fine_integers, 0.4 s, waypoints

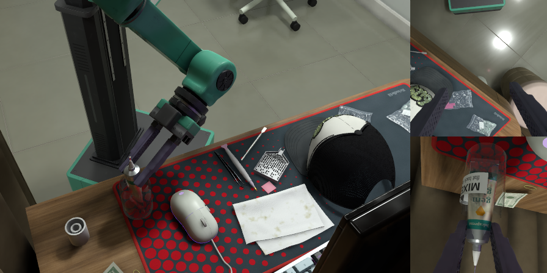R 261 -496 863, -36 -78 -51, 91 -41 -2, 29. L 468 -16 1059, 0 0 -100, 0 100 0, 80. Camera 507 -878 1469, -19 63 -75, 94 33 4
26075,-49606,86315,19608,12882,-11399,2929,46808,-1600,105897,5,-31390,-26,8000

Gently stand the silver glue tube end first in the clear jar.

26121,-49633,86265,19564,12826,-11387,3930,46798,-1583,105910,7,-31402,-5,8000
